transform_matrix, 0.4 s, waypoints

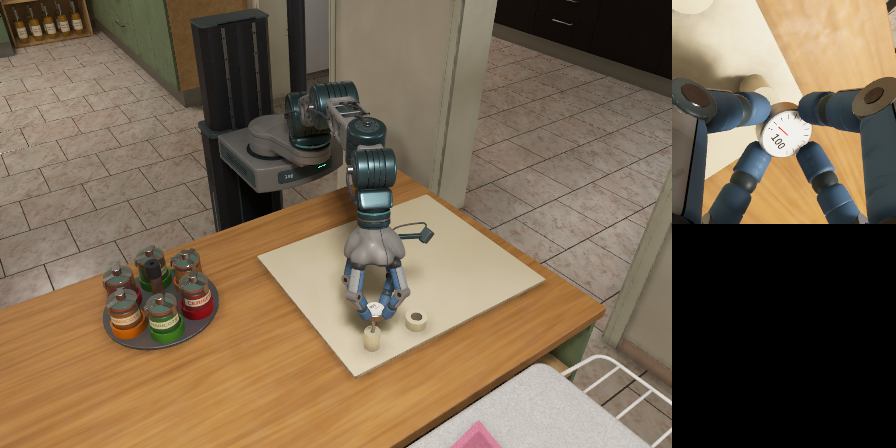R 796 -188 113, 30 -16 -94, 24 -94 24, 34, tips 0 -26 157, 27 0 156, 0 27 157, -27 0 157. Base. Camera 1382 -676 847, -67 46 -58, 56 83 0
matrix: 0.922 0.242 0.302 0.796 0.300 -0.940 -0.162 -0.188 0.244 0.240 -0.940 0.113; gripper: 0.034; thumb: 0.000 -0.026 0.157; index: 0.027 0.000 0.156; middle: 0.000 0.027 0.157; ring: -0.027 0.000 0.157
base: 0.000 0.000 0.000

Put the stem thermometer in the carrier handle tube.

matrix: 0.922 0.241 0.302 0.769 0.299 -0.940 -0.162 -0.214 0.245 0.240 -0.939 0.171; gripper: 0.020; thumb: 0.000 -0.018 0.154; index: 0.014 0.000 0.152; middle: 0.000 0.013 0.151; ring: -0.014 0.000 0.152
